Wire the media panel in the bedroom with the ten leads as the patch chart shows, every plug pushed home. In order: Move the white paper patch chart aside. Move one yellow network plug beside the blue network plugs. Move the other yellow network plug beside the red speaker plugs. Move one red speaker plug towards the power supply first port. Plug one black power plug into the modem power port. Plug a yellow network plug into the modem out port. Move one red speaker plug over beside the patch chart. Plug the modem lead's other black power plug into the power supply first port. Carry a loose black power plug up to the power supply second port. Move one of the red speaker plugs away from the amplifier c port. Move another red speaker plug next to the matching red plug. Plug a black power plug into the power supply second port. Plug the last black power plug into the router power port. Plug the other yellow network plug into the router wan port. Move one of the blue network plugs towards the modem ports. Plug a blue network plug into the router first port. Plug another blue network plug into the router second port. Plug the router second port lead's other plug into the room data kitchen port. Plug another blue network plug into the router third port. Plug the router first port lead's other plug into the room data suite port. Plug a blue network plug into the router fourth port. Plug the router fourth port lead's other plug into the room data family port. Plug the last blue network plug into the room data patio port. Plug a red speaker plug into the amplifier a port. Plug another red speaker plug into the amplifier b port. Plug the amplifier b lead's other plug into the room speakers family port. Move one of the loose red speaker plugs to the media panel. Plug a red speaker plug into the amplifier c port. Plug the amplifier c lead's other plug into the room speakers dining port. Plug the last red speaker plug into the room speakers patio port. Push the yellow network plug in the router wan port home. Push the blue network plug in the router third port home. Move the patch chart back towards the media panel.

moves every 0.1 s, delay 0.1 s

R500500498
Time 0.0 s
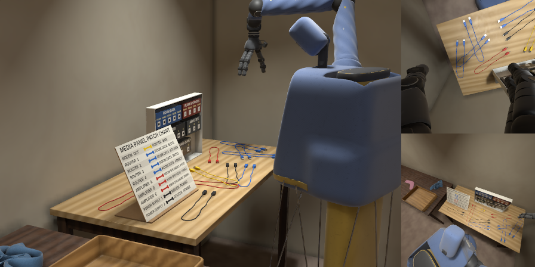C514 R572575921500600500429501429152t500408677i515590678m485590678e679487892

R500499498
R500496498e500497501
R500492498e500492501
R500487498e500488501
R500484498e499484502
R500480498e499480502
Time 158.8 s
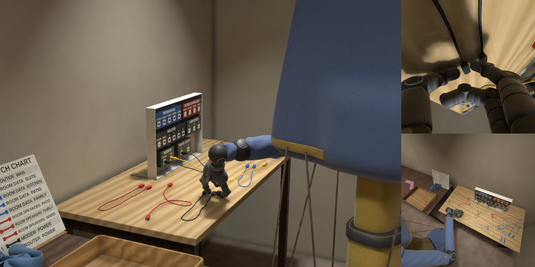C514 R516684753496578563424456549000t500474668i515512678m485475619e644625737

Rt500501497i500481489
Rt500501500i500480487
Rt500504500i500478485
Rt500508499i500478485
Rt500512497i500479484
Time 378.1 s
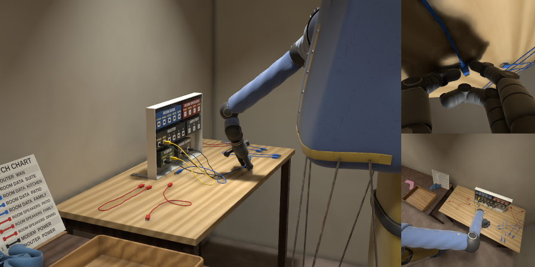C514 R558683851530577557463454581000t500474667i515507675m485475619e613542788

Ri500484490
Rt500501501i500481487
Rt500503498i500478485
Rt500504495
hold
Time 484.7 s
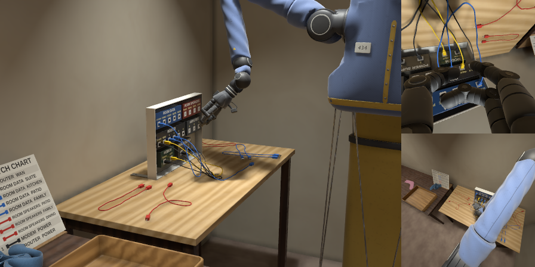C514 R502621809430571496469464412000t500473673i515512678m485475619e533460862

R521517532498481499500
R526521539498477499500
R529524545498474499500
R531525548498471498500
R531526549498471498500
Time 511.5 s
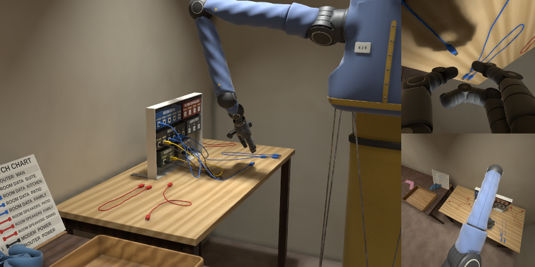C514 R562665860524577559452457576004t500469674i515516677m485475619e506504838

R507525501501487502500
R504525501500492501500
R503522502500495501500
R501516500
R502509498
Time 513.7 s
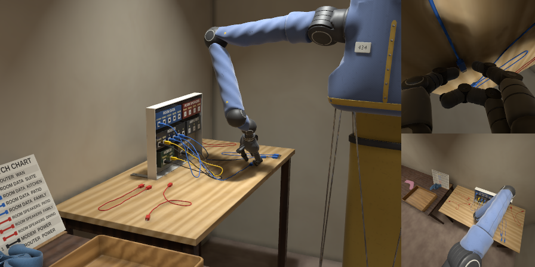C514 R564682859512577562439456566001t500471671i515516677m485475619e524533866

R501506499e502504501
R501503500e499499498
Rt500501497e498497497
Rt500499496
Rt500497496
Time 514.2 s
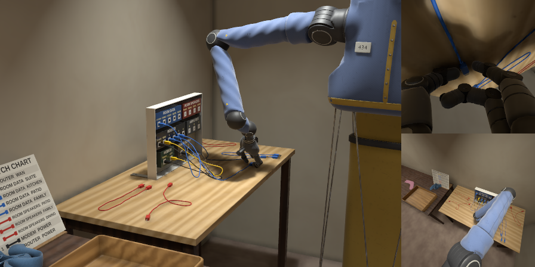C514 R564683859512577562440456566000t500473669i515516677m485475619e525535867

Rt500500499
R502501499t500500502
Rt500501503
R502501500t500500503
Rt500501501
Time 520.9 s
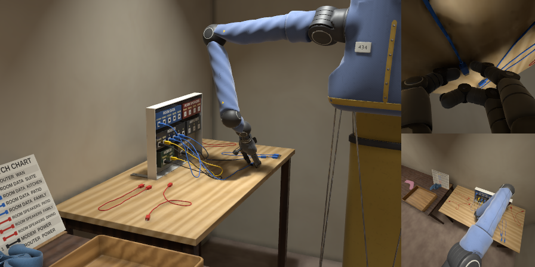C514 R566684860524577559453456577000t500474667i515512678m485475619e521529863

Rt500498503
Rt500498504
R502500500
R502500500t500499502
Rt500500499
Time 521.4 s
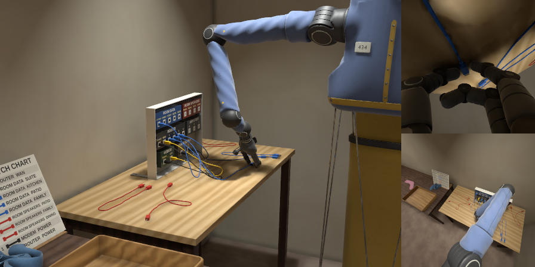C514 R566684860524577559453456576000t500474667i515512678m485475619e521528863

Rt500502497
Rt500502495
Rt500499500
R502501500t500498503
R502502501499500501500t500497504
R502502501t500498503
Rt500499501
Rt500500499
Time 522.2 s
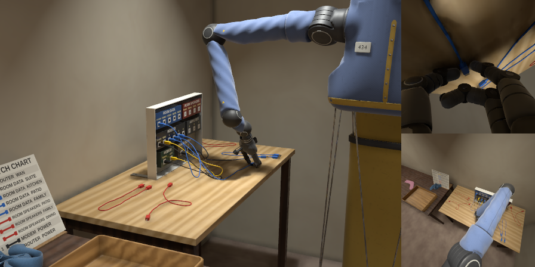C514 R566684860523578558453457577000t500474668i515512678m485475619e520527862

Rt500500497
Rt500501495
R502502501501501500500
R502502501t500499502
Rt500498505i500500501
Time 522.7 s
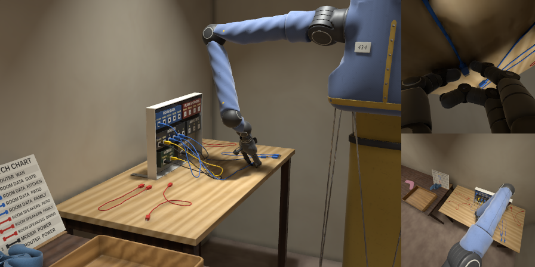C514 R566684860524578558453456577000t500475663i515513678m485475619e520528863

Rt500498505
Rt500498504i500500501
R501502502
Rt500497501i500499500
Rt500496499
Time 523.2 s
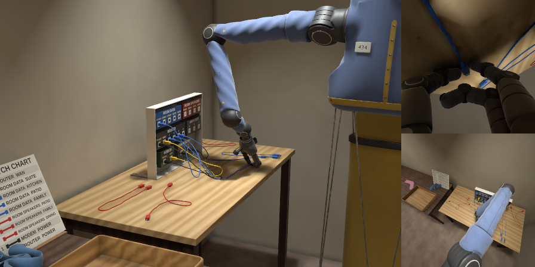C514 R566684860524578558454457577000t500475667i515513679m485475619e520528863

R501502501501500500500t500496497
Rt500497496i500500499
Rt500499496i500501499
Rt500502497
Rt500505499i500502500
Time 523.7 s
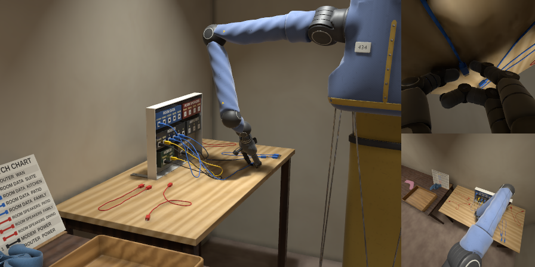C514 R566684860524577559453456577000t500473663i515512678m485475619e521528863

Rt500506502i500502501
Rt500500505i500482490
Rt500497506i500478489
Rt500495505i500476487
R501501499t500496503i500478485
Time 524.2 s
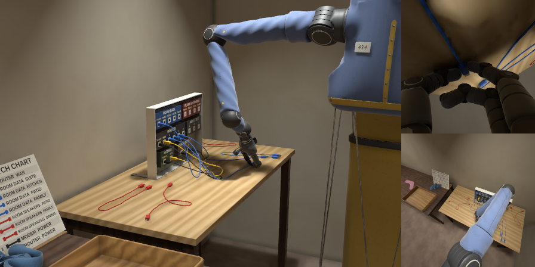C514 R566684860524577559453456577000t500475666i515504673m485475619e521529863

Rt500497502i500478485
Rt500499500i500478485
Rt500502498
Rt500505496
Rt500508495i500480487
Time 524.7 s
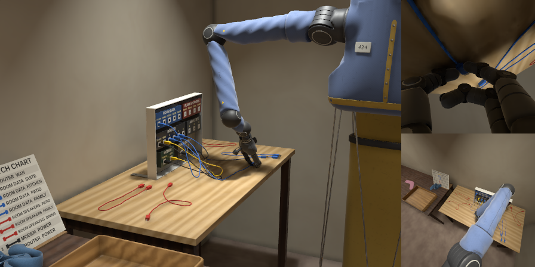C514 R566684860524577559453456577000t500472666i515500670m485475619e520528863

hold
hold
hold
R501488500
R501474499
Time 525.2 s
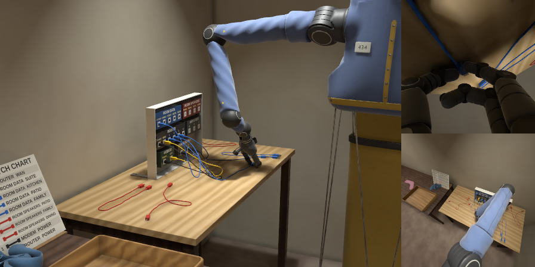C514 R566684860524577559453456577000t500472665i515499670m485475619e519526861

R500464496500504500500e471446454
R500461495500508499500e472438450
R497462492500512499500e478437453
R494471489499520499500
R491480485499527499500
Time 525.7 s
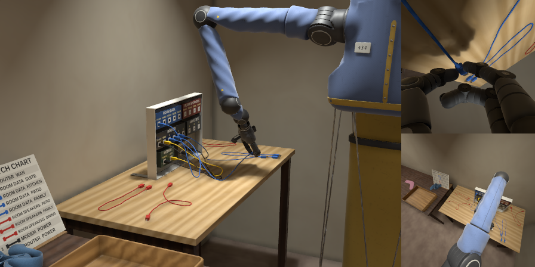C514 R566667858529577556461456581000t500471665i515498670m485475619e509504843

R490486484499531499500
R490488483499531499500
R490488483499531499500
R491488483499531499500
R491488483498531499500
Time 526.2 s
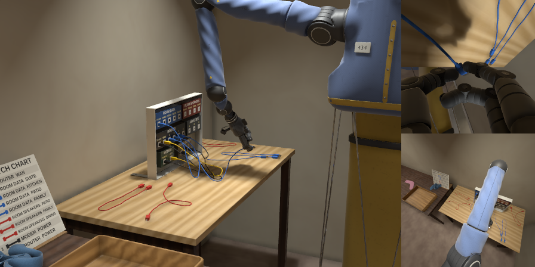C514 R561658848555578531510457590000t500471665i515498670m485475619e509481835

R492488484498531499500
R492488484499531500500
R492488484499531500500
R492488484498531500500
R493489484498531499500
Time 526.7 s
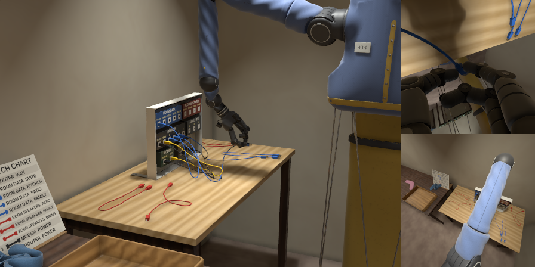C514 R557652839563578500552458575000t500471665i515498670m485475619e513472839

R494489483498531499500e512489516
R494488483499531500500e513490516
R493487484499531500500
R493488484498532500500
R492488487498532500500
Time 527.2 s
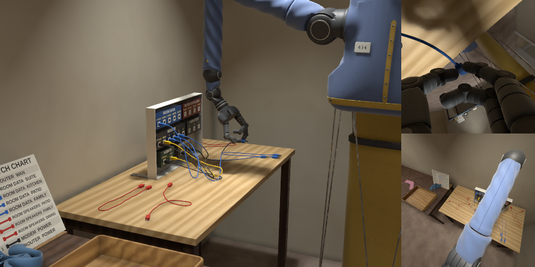C514 R552645830554577467583458538000t500471665i515498670m485475619e521465847

R490488491498531500500
R488487495498531501500
R486487497499531501500
R484487499499531501500
R483487501499531501500
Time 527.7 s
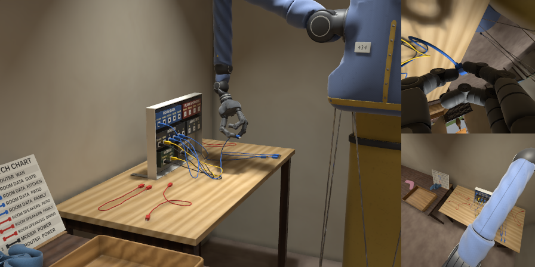C514 R546638825528577442591459489000t500471665i515498670m485475619e530460859

R484487501499531501500
R483487501499531501500
R483487500499531501500
R483487500499531502500
R483487500500531502500
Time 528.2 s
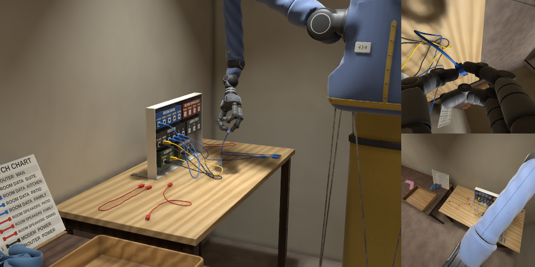C514 R534631825489576436569459440000t500471665i515498670m485475619e541455869

R483487500500531501500e519493514
R484487499500531501500
R483487498500531502500
R482487498501530502500
R483488498501530501500
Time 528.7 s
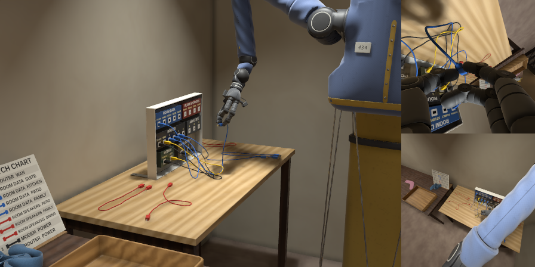C514 R525624825459576449532460414000t500471665i515498670m485475619e548452873

R482487497501530501500
R482487497501531501500
R482487497501531501500
R483488497501529501500
R485489497501526501500
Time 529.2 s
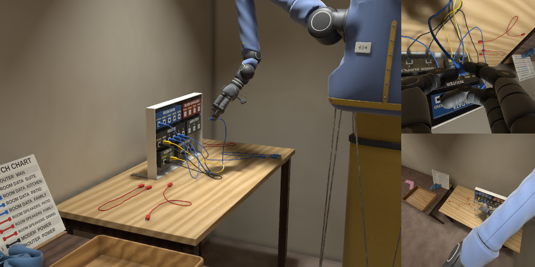C514 R514617825437576482478461411000t500471665i515498670m485475619e551447872

R486490498501523501500
R487491498501521500500
R487492499501518500500
R486493500501515500500
R486494501501514500500
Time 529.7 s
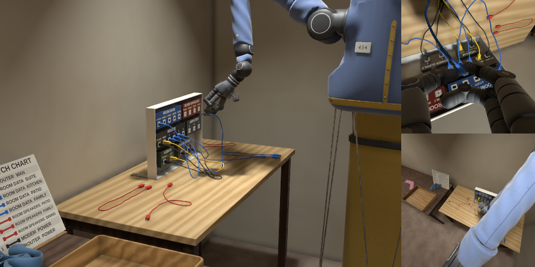C514 R506612825434575507447461425000t500471665i515498670m485475619e543439857

R480493505501514500500e483484459
R466491513501512500500e490484468
R454493521501509500500
R451502524
R458515522
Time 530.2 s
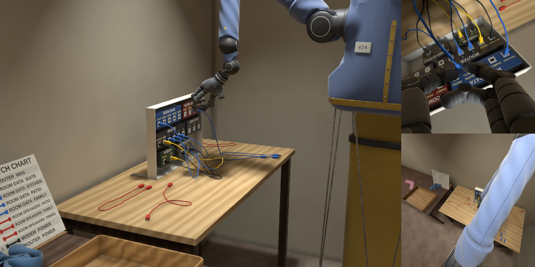C514 R491608830437575520434461436000t500471665i515498670m485475619e539433844

R473525515e486525507
R487528508
R495523503
R498514502
R501506501
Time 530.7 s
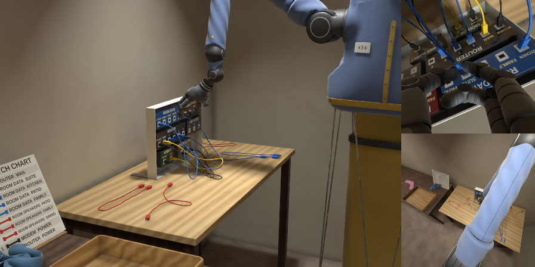C514 R476619837437575521433462436000t500471665i515498670m485475619e532445847

R502502500
hold
hold
hold
hold
hold
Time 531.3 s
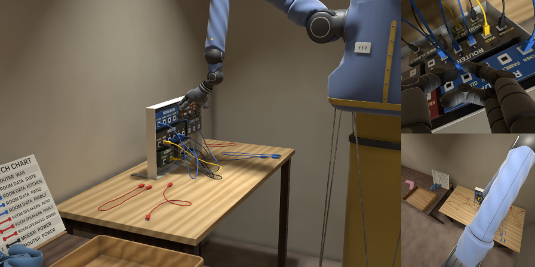C514 R476620837437575521433462436000t500471665i515498670m485475619e532445848

R500499502501501499500
R497499503502502497500
R495500504503503497500
R496500504503502497500
R497500504
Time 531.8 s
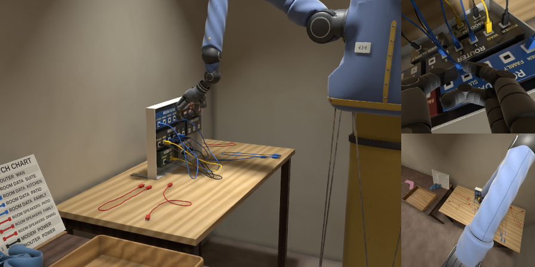C514 R475620839440576525430466437000t500471665i515498670m485475619e531445846

R497499503
R498500502500501500500
R499500501
R499500501
R499500501500500499500
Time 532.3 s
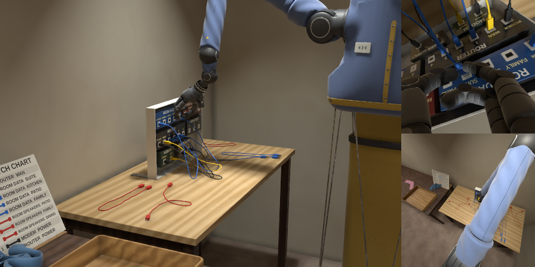C514 R473620840442577526429467438000t500471665i515498670m485475619e531445846

hold
hold
hold
R500500502
R500500502499500499500
R499500502
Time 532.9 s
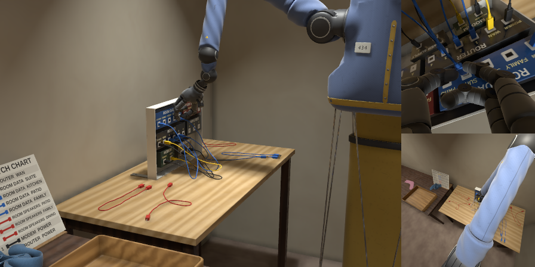C514 R472620840443578526429468438000t500471665i515498670m485475619e531445846

R499500502500500500500
R499500501502500504500
R500500501504500507500
R501500501505500509500
R501500501505500510500
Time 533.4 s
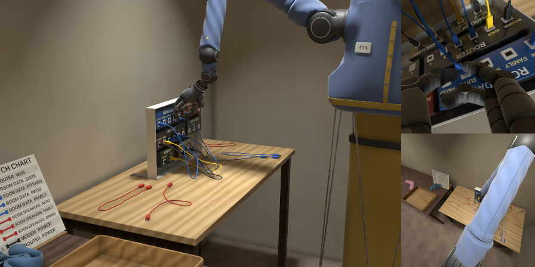C514 R472620840439574528430466437000t500471665i515498670m485475619e529448846

hold
hold
hold
hold
Rt500507504
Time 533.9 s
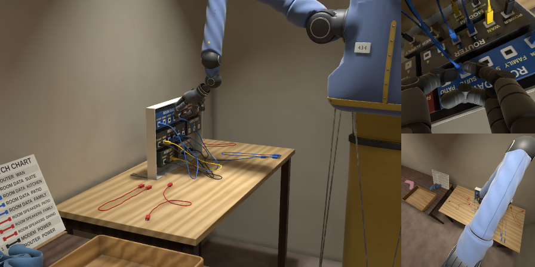C514 R472620840434569530433464436000t500471665i515498670m485475619e528450847

Rt500517503
Rt500518502
hold
Ri500480486
hold
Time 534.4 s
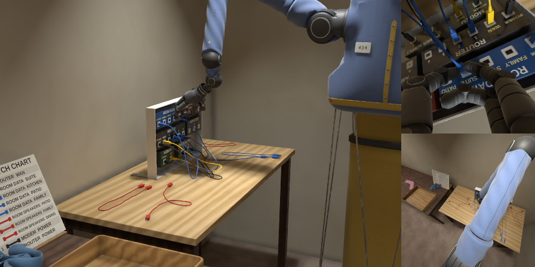C514 R473620840434569531432464436000t500473672i515500671m485475619e528450847

hold
hold
hold
R496501501
R494501502e498500498
R493501503
